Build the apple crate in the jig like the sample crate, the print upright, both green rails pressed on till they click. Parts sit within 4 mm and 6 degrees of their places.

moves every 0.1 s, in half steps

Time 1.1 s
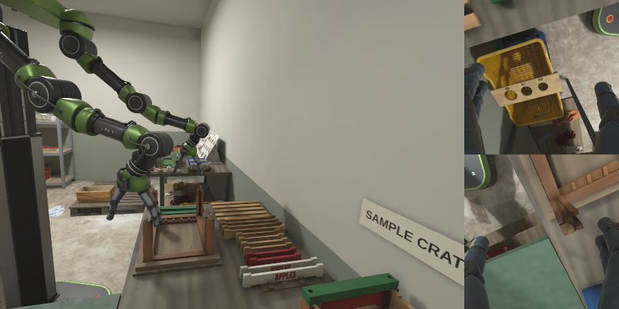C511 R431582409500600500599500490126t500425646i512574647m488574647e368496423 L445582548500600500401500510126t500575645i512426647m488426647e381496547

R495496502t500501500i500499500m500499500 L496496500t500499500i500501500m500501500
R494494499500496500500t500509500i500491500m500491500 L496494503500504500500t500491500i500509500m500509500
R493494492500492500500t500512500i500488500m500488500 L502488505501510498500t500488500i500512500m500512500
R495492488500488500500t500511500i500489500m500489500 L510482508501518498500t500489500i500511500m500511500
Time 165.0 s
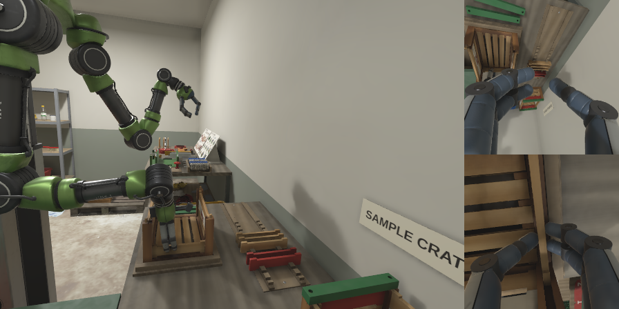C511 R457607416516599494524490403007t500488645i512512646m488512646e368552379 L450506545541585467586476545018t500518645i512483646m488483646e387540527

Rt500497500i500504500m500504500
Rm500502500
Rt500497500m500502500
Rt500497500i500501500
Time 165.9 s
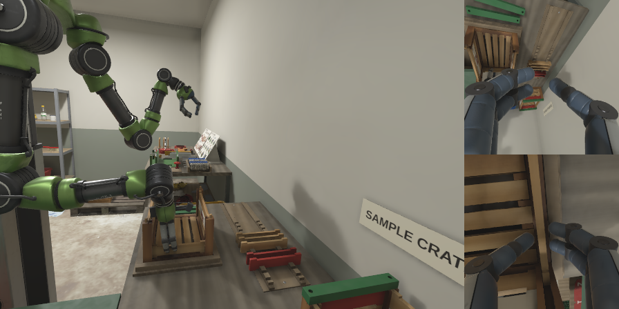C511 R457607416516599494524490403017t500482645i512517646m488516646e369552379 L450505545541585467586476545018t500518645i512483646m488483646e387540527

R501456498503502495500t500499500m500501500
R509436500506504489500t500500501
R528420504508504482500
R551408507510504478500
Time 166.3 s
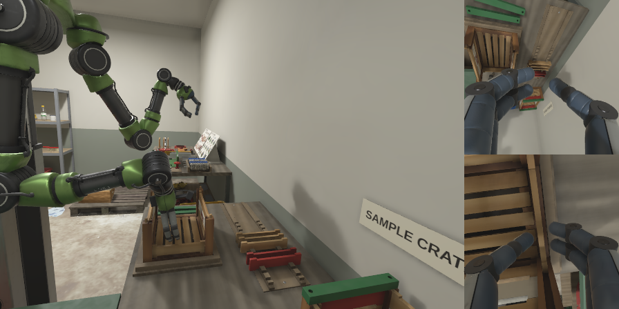C511 R460595416523597497522492403018t500482646i512517646m488517646e367552379 L450505545541585467586476545018t500518645i512483646m488483646e387540527

R571404512508504477500
R586404513510504478500
R597414515509504480500
R606426515507502483500
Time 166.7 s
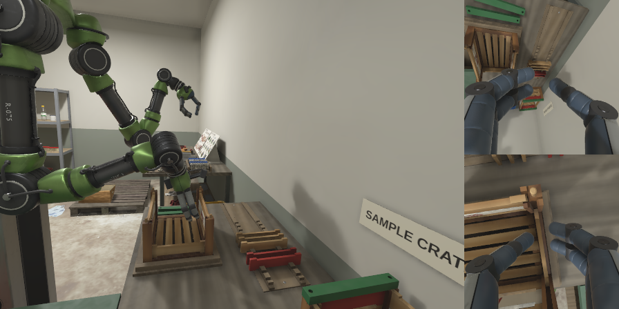C511 R475579419535594502518495402018t500482646i512517646m488517646e377553382 L450506545541585467586476545018t500518645i512483646m488483646e387540527

R613452519505502487500
R616482521
R618516526503500495500
R616542530
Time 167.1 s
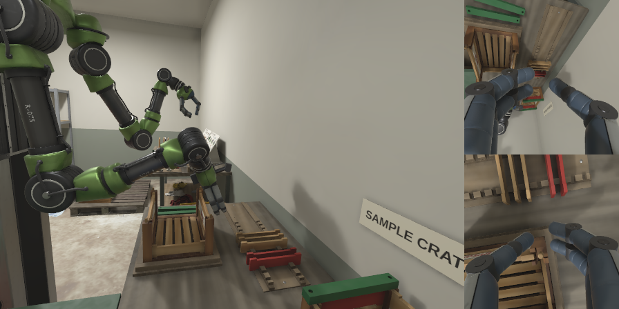C511 R496577424539592504518496402018t500482646i512517646m488517646e395552386 L450505545541585467586476545018t500518645i512483646m488483646e387540527

R610562536500498500500
R607572538500498504500
R603576541499496506500
R601580540498496508500
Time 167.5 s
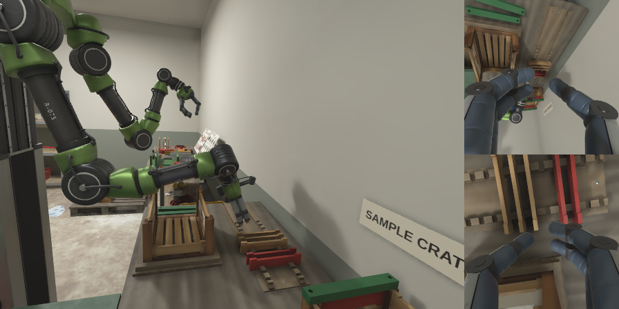C511 R513588430537593504519496402018t500482646i512517646m488517646e412548390 L450505545541585467586476545018t500518645i512483646m488483646e387540527

R592582537497496510500
R577580531496496511500
R554574523496494511500
R529562514496494511500
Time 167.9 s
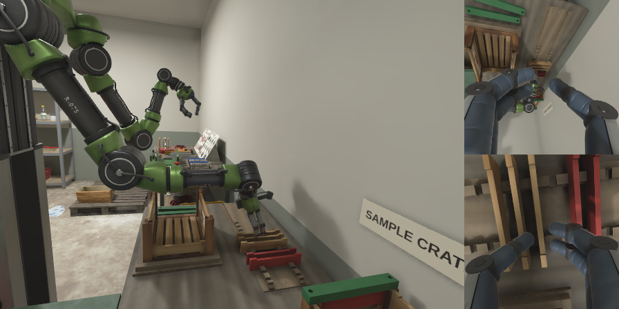C511 R528604436529596502523495403018t500482646i512517646m488517646e430540396 L450506545541585467586476545018t500518645i512483646m488483646e387540527

R509544505497496510500
R500522500
R496508498
hold
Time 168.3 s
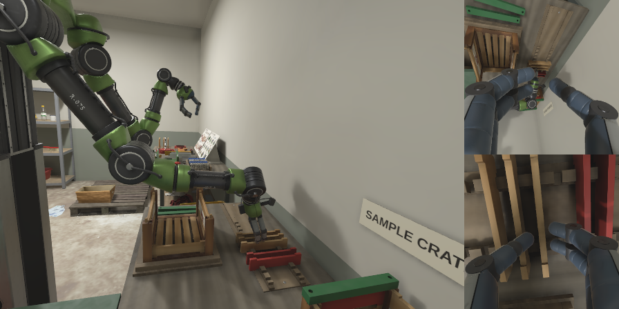C511 R528608437526597501524495403018t500482646i512517646m488517646e436536397 L450505545541585467586476545018t500518645i512483646m488483646e387540527

hold
hold
R500514496t500503499i500499500m500499500
R500528496501500498500t500511496i500493498m500493498
R500530496t500503499i500498500m500499500
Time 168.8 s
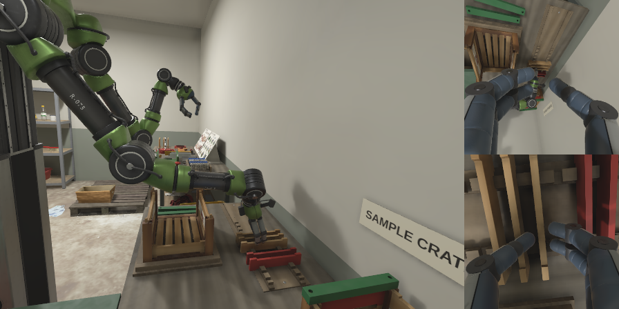C511 R529610436526596501524495403014t500485645i512516646m488516646e436536397 L450506545541585467586476545018t500518645i512483646m488483646e387540527

R499522497t500510496i500492497m500492497
Rt500496502i500502501m500501501
Ri500502501
Rt500494503
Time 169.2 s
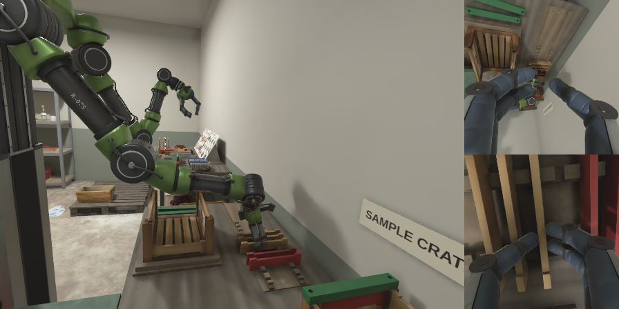C511 R529613436527596501524495403008t500488644i512513646m488513645e437535397 L450505545541585467586476545018t500518645i512483646m488483646e387540527

R498500499m500501501
hold
Rt500499500
Rt500505499i500496500m500496500
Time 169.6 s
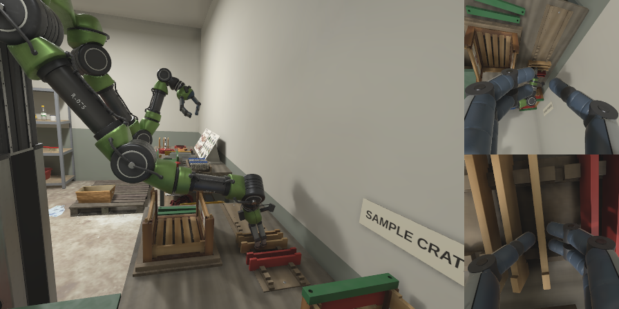C511 R529613436527596501524495403014t500484646i512515646m488515647e437535397 L450505545541585467586476545018t500518645i512483646m488483646e387540527

Rt500506500m500495500
Ri500495500m500495500
Rt500505500i500495500m500495500
Rt500506497i500496498m500495498
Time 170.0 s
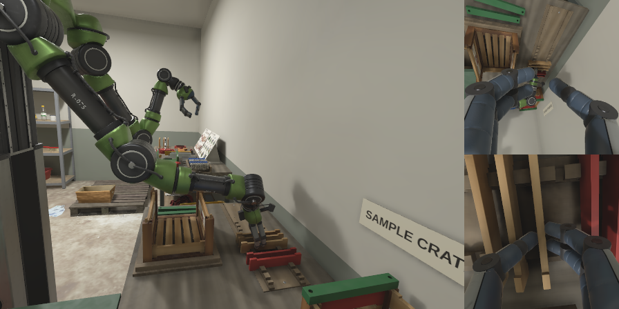C511 R529613436527596501524495403006t500488646i512511647m488511647e437535397 L450505545541585467586476545018t500518645i512483646m488483646e387540527

Rt500517491i500488494m500487494
Rt500527483i500480489m500479488
Rt500529482i500477488m500476487
R498494499i500477488
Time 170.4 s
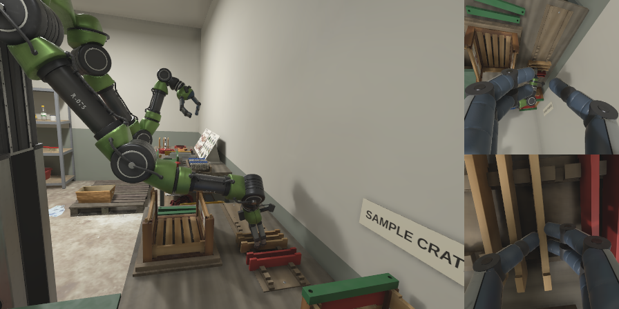C511 R529613436527596501524495403002t500491644i512511646m488510646e437535397 L450506545541585467586476545018t500518645i512483646m488483646e387540527

R496484498t500527484
R496470498
R494454494
R488442489499500497500
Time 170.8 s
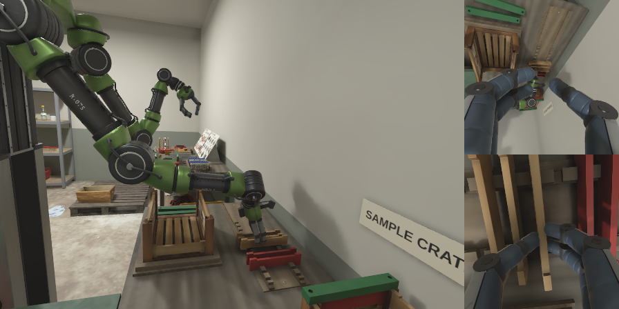C511 R529609436527596502524495403002t500491644i512511646m488510646e435536397 L450506545541585467586476545018t500518645i512483646m488483646e387540527

R470434472
R451430457497500496500
R433426443
R424426435497500496500
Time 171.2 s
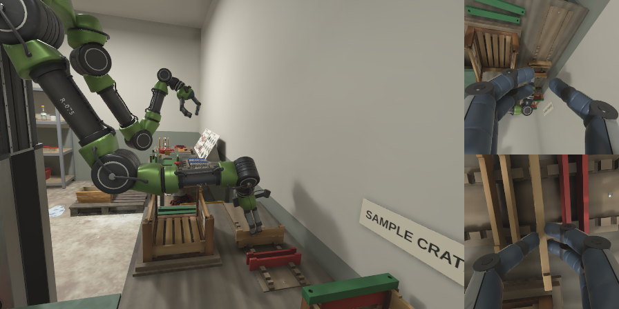C511 R523599432529596501524494403002t500491644i512511646m488510646e425543393 L450506545541585466586476545018t500518645i512483646m488483646e387540527

R415426435
R409428436496500498500
R405432445498502499500
R398436453499504497500
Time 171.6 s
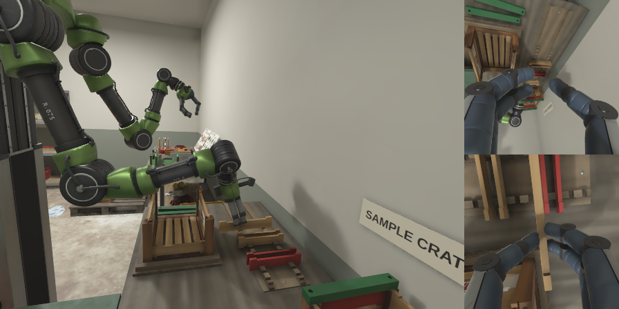C511 R507585419531595500523492403002t500491644i512511646m488510646e411549388 L450505545541585466586476545018t500518645i512483646m488483646e387540527

R390442464
R383448472499504497500
R378456481499504497500
R377464487499504497500
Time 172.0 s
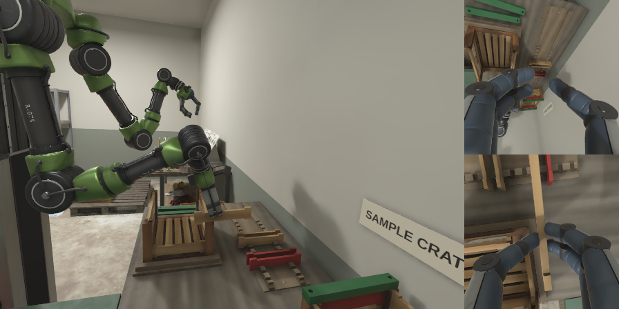C511 R488575414533594499521492403002t500491644i512511646m488510646e393553385 L450505545541585466586476545018t500518645i512483646m488483646e387540527

R375476495
R375484502
R383496509500498500500
R399506513499496502500
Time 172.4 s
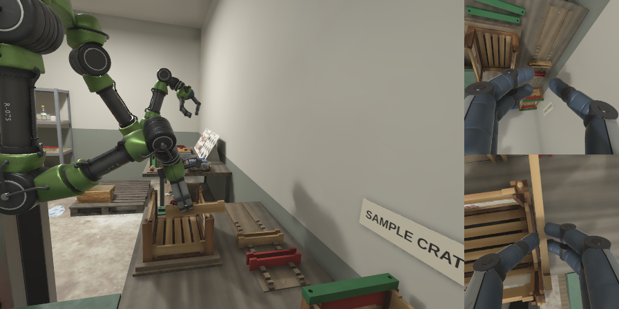C511 R467572414534594498520491402002t500491644i512511646m488510646e374553381 L450505545541585466586476545018t500518645i512483646m488483646e387540527

R425518511498494504500
R454522509497494505500
R477518504
R490510501
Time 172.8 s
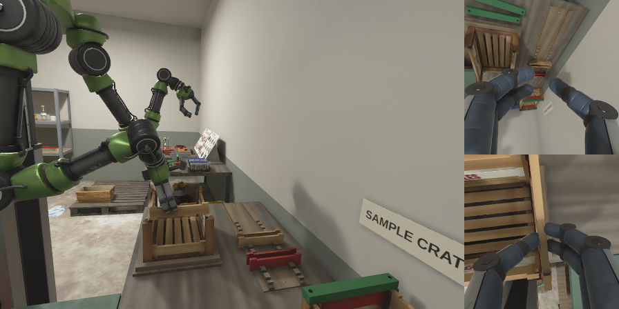C511 R456575416532595498523490403002t500491644i512511646m488510646e365551378 L450505545541585467586476545018t500518645i512483646m488483646e387540527

hold
hold
hold
R498504499501500498500t500526484i500476487m500476487
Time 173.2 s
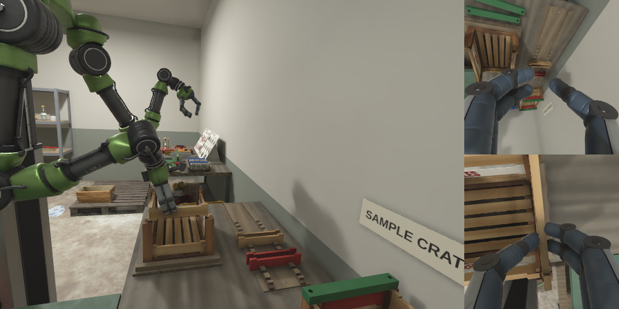C511 R456576416531595498523490403002t500491644i512511646m488510646e364551378 L450505545541585467586476545018t500518645i512483646m488483646e387540527

R498510499500500496500
R498516499501500494500
R495518497502500492500
R495514497501500494500
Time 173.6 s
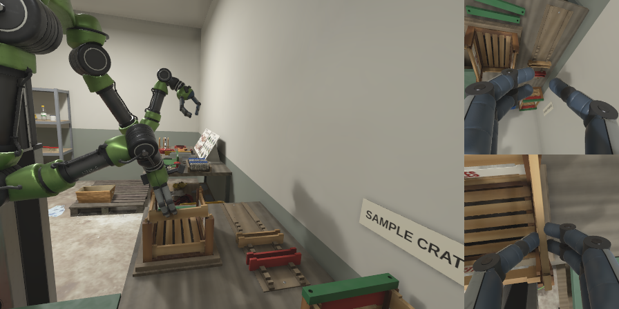C511 R456578416534594498523490403002t500491644i512511646m488510646e362550377 L450506545541585467586476545018t500518645i512483646m488483646e387540527

R492510498
R496506498499500502500
R498506499499500506500
R499506497497500510500
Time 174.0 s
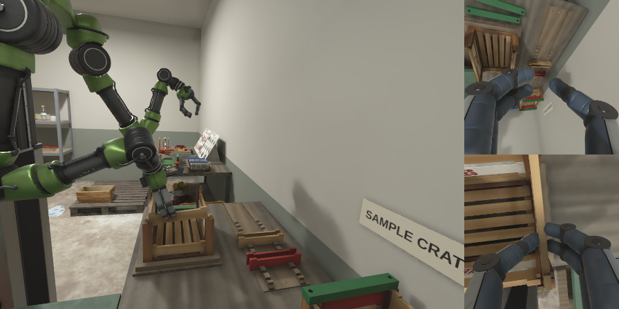C511 R456580416534594498523490403002t500491644i512511646m488510646e361550377 L450506545541585467586476545018t500518645i512483646m488483646e387540527

R500504500498500512500
hold
R498502499
hold
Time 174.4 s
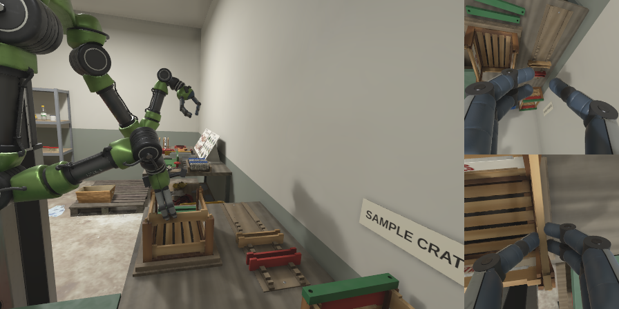C511 R456581416529596497524490403002t500491644i512511646m488510646e364551378 L450506545541585467586476545018t500518645i512483646m488483646e387540527

hold
hold
R496510498
R496524498
